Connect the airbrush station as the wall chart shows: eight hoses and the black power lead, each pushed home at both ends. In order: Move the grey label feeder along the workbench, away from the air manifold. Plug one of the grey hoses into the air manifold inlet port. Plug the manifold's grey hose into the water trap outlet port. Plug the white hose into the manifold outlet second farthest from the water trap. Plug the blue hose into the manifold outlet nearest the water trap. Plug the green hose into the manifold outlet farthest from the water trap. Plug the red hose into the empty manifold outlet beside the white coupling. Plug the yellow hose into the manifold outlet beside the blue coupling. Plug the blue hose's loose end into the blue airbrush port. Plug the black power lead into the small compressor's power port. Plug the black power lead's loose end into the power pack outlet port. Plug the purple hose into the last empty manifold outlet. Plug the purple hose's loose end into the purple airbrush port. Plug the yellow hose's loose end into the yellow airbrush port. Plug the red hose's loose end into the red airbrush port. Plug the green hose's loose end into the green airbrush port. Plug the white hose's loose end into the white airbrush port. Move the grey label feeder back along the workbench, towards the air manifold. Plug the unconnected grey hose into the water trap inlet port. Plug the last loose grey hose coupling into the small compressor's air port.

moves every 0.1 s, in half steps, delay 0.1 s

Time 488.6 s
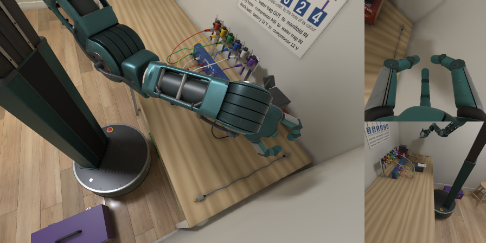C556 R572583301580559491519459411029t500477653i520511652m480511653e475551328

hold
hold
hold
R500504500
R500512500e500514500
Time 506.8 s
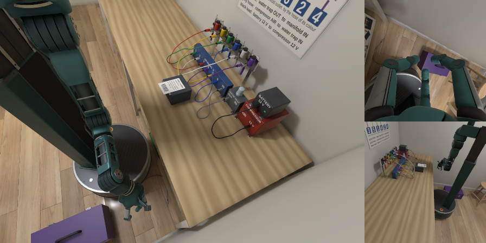C556 R467706269494590456409477466030t500477652i520512653m479512653e428648349

R530564489490464498500
R529564497490464498500
R530562502492462496500
R530562509492464496500
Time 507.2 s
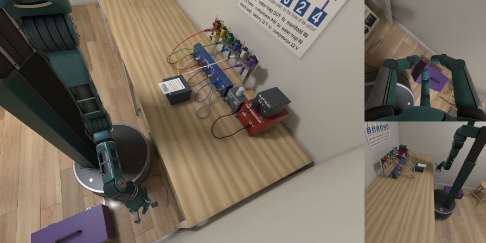C556 R474720267507587451420475445030t500477652i520512653m479512653e430647345

R530558514492464496500
R529556523492464496500
R527548524491466495500
R521540526492472496500
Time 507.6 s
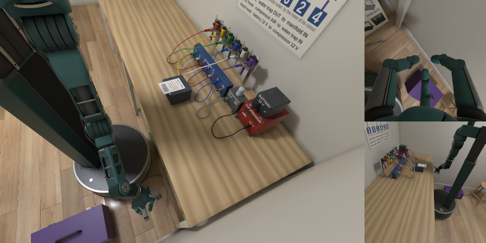C556 R480732271522583449436473428030t500477652i520512653m479512653e433645339

R517532525493476498500
R512524521494482499500
R508518516496486498500
R504510512
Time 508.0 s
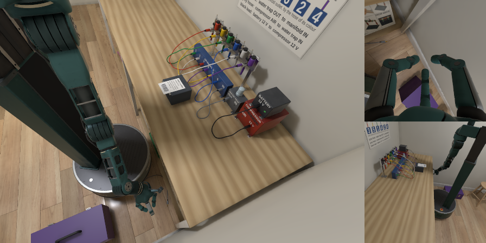C556 R484739275532580449448470420030t500477652i520512653m479512653e435644336

hold
hold
hold
R502502499
R502506499e502506499
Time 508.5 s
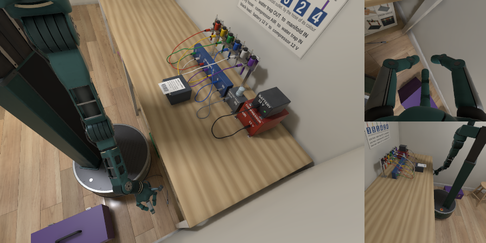C556 R484739276533580450450470419030t500477652i520512653m479512653e435643335

R500512500e500516503
R498522501e498524504
R500528500e500530500
R500536500e500538500
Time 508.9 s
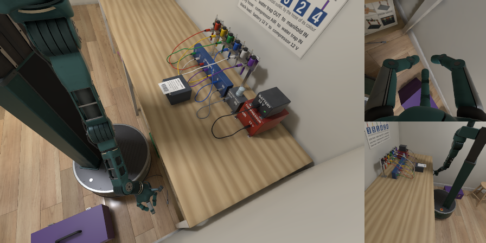C556 R485743276533580450449470419030t500477652i520512653m479512653e436646335

R500542500e502540499
R500548500e505538491
R502552499e507534484
R500552500e507536487
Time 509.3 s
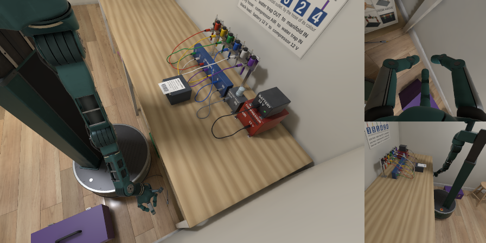C556 R485752276533580450449470419030t500477652i520512653m479512653e436654334

R500546500e502542496
R500542500e498544504
R500544500e500544500
R500544500e502542499
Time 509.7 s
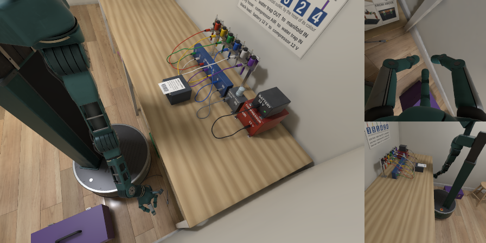C556 R485762276533580450449470419030t500477652i520512653m479512653e437662332

R500542500e498544501
R500544500e498544501
R500544500e500544500
R500542500e498544501
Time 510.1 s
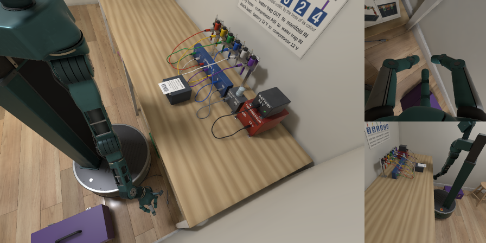C556 R485771276533580450449470419030t500477652i520512653m479512653e437671332

R500542500e498544504
R500544500e500544500
R500546500e502542496
R500544500e502542499
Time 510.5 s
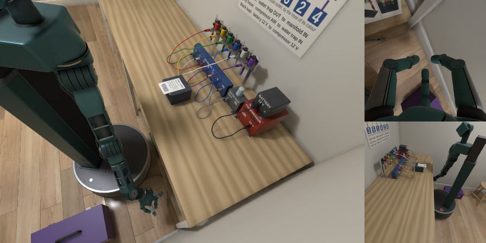C556 R485781276533580450449470419030t500477652i520512653m479512653e437681332

R500542500e500544503
R500544500e500544500
R500542500e500546503
R500544500e500542500
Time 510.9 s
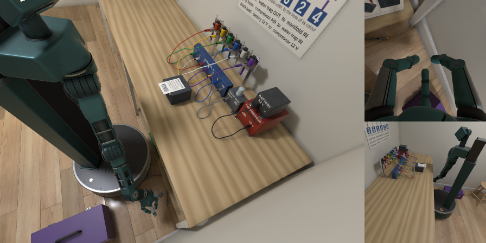C556 R485790276533580450449470419030t500477652i520512653m479512653e437690332

R498544501e498544501
R502542499e500544500
R500544500e500544500
R500544500e502542499
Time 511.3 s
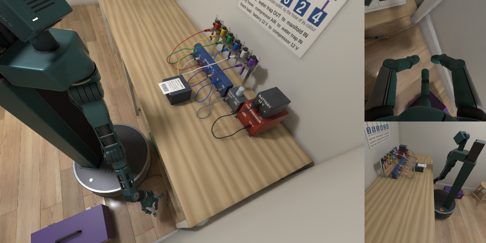C556 R485799276533580450449470419030t500477652i520512653m479512653e437699332

R500540500e498544504
R500540500e498544504
R500544500e500542500
R500544500e502542499
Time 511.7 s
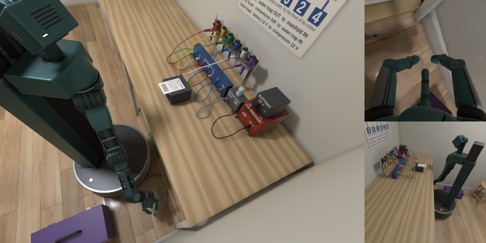C556 R485808276533580450449470419030t500477652i520512653m479512653e437708333

R500542500e500542500
R500542500e498542501
R500544500e500544500
R500542500e500546503
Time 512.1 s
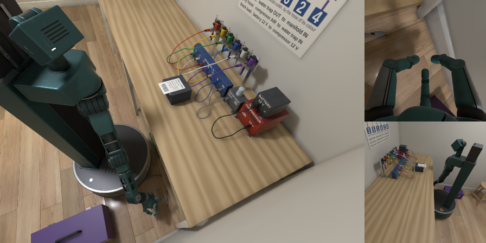C556 R485817276533580450449470419030t500477652i520512653m479512653e437717332

R500540500e498546504
R500536500e495548509
R500532500e491550518
R500524500e494538512
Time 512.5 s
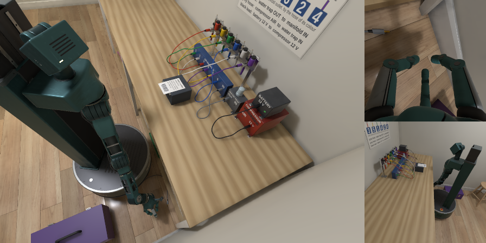C556 R485825276533580450449470419030t500477652i520512653m479512653e436727333

R500516500e498520504
hold
hold
hold
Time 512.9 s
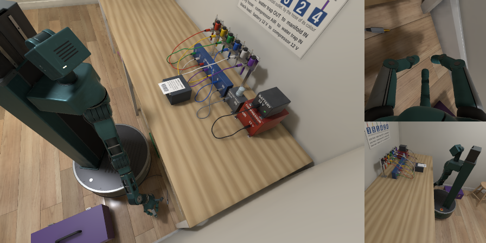C556 R485828276533580450449470419030t500477652i520512653m479512653e435732335

hold
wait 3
R513492516497488500500t500497500i503502500m498501500
R528482531497478500500
R538474544499470498500
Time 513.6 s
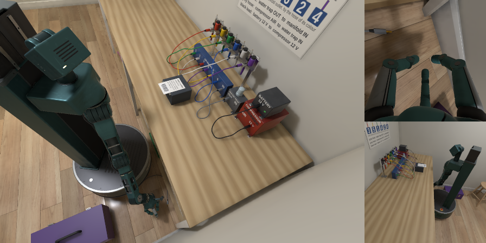C556 R486827278536579451454469417033t500475652i521512653m479512653e435732336

R544470547497468497500
R542472548497468497500
R537474542497470497500
R530480530497476497500
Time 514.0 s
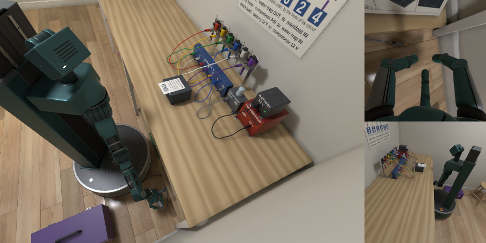C556 R495821288547578459473469409036t500474652i523513653m478513653e434735343

R520486522499484498500
hold
R503498503
hold
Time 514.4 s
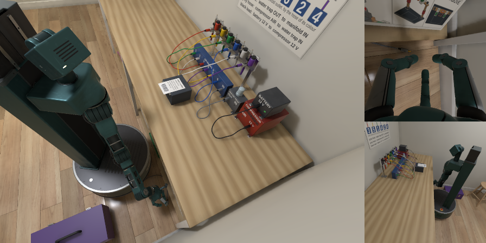C556 R499818292552577463482468407036t500474652i523513653m478513653e434735345

hold
R500502500
R500510500e500510500
R500524500e500524500
R498540501e500538500
R500550500e503542495
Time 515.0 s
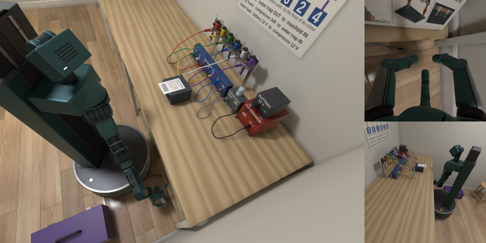C556 R499821292552577463481468407036t500474652i523513653m478513653e434737345

R500552500e503542495
R500548500e502542496
R500544500e502542499
R502540499e500542500
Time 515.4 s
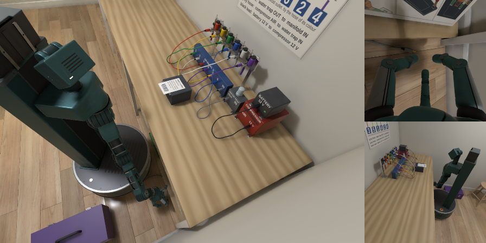C556 R499831292552577463481468407036t500474652i523513653m478513653e435746344

R500540500e500542500
R500536500e498542504
R500524500e494540508
R500508500
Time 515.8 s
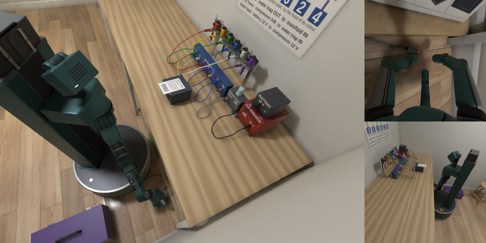C556 R499840292552577463481468407036t500474652i523513653m478513653e435755344

hold
hold
hold
hold
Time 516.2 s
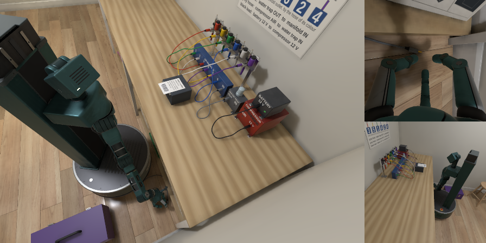C556 R499840292552577463481468407036t500474652i523513653m478513653e434758345

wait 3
R515504506500498500500
R527510511
R531514513
R529516513
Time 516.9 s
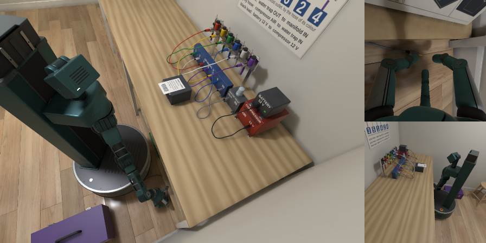C556 R502841293552577463482468407036t500474652i523513653m478513653e436757344

R522518511
R515520509
R511520504
R505518503
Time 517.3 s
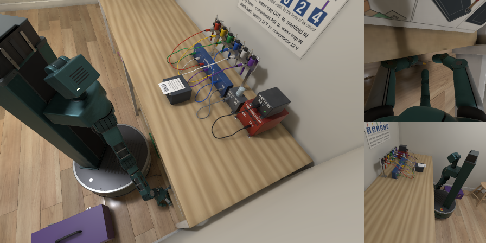C556 R507845295552577463482468407036t500474652i523513653m478513653e440756341

R501514502
R500510500t500503500i497498500m503498500
R500506497t500505500i495497500m505497500
R500506500
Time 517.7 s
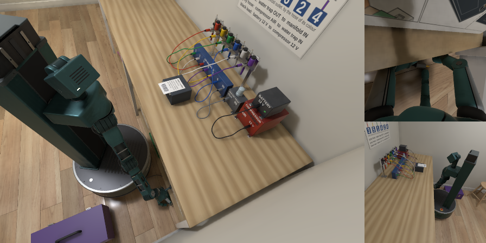C556 R508848296552577463482468407035t500474652i523513653m478513653e443754338

R498506501t500505500i495497500m505497500
R499508498t500504500i495497499m500500499
R499508498t500504500i495497499
R499508498t500504500i495497500
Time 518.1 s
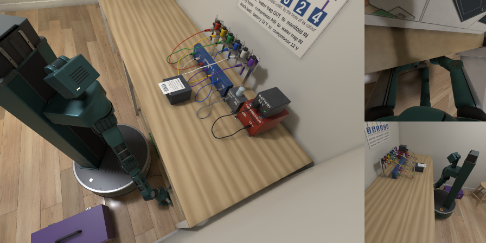C556 R508849296552577464482468407023t500480652i517510653m482510653e444753337

Rt500504500
R497506500t500504501i496498501
Rt500504501i495497500m498501501
Rt500504500
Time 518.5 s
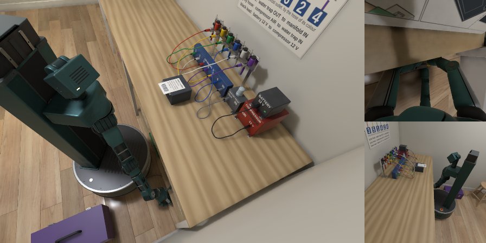C556 R508849296553577464482468407017t500485652i512507653m482510651e445753336

Rt500505500i494497499
Rt500506499i495497499
Rt500506500i496498500
Rt500506499
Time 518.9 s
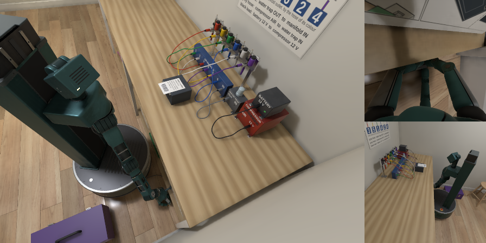C556 R508849296552577464482468407009t500489653i506503652m482510651e445753336

Rt500502499i499499499m498501501
Rt500507496i492496495m505497499
hold
Ri492496496
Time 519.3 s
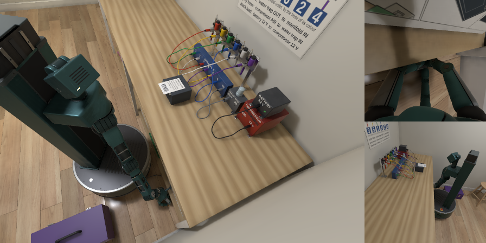C556 R508849295552577463482468407007t500490653i505503652m483510651e445753336

hold
hold
R489500493
R480496482
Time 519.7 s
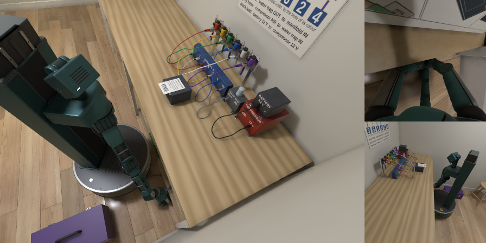C556 R508849295552577463482468407006t500490653i504502652m483510651e445753336

R478490469
R480484460499502498500t500507497
R486478455t500508497m503498499
R490478456499502498500t500509496i492495495m504498498
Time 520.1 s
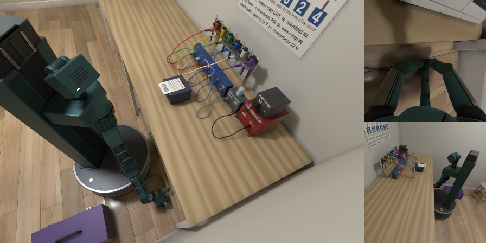C556 R504848290552577463482468407004t500491653i504502652m486508651e442753334

R493476454t500510495i490494494m504498498
R494476458499502498500t500504499i499500500m497502502
R497484474m498501503
R500494490m499501503
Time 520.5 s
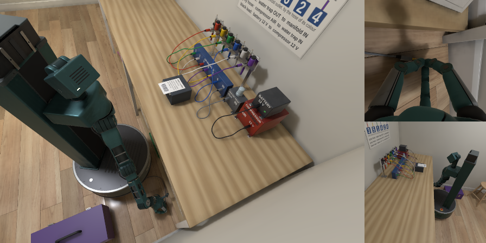C556 R502843280553576462480467408001t500491653i504502653m489507649e442751330

R500500497500500500500i499499499m502499501
R500502500m504498500
Rm504498500
Rm504498500
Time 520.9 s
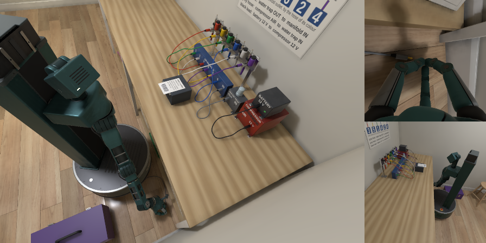C556 R502842279553576462480467408003t500491654i506503653m488507652e442750329

R500500500t500504499m504498500
R500494500m504497500e500494500
R500484500m505497500e500484500
R500478500t500506497i494497497m505497498e500476500
